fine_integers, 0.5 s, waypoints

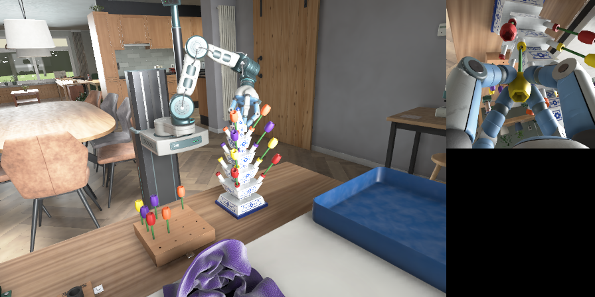R 519 136 1041, 38 -47 -80, 73 -37 57, 20, tips 0 -20 156, 19 0 157, 0 19 157, -21 0 156. Base. Camera 1374 -551 1306, -78 53 -32, 58 82 -5
51936,13564,104094,21759,12221,1398,1993,0,-2005,15617,1852,0,15658,0,1888,15699,-2062,0,15642,0,0,0

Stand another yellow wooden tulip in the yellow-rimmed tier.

52579,13041,103198,21770,12182,1477,527,0,-481,14810,-608,0,14160,0,-683,14182,395,0,14235,2,0,-5
